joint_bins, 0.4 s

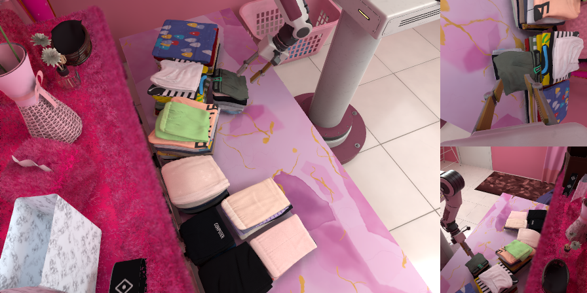R joints 1 81 129 13 -66 101, 434 -60 145, 56 -21 -80, 75 -28 60, 56. Camera 831 729 1019, -17 -50 -85, -93 37 -4

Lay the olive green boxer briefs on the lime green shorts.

128 143 111 129 130 128 73
